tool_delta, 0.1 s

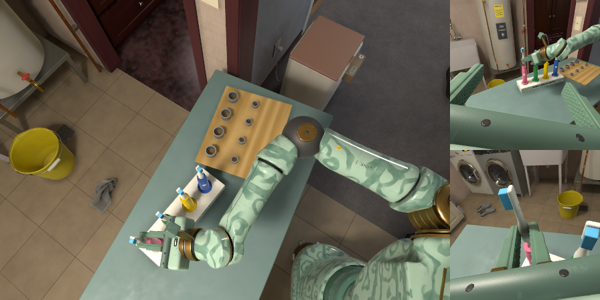R -213 728 51, -91 40 9, 10 0 100, 14. L 22 573 -332, -51 7 86, 84 28 47, 110. Base. Camera 1781, -3 93 36, 100 3 0

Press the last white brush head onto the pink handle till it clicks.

R495500501500500500486 L500500500 B500500500
